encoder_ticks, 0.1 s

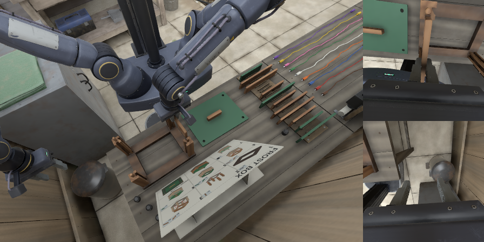R joints 80 21 48 100 -38 59 -26, 340 -500 200, 0 0 -100, 17 -99 0, 56. L joints -9 46 44 105 -40 68 84, 333 -42 222, -13 -2 -99, 16 -99 0, 8. Torso joints 581. Base. Camera 646 -93 777, -46 11 -88, 39 92 -9
2954,2292,2598,3187,1610,2717,1750,56,1947,2573,2551,3238,1591,2816,3007,8,581,0,0,2048

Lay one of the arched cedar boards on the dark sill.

2954,2292,2598,3187,1610,2717,1750,56,1946,2579,2545,3241,1585,2808,3009,0,581,0,0,2048
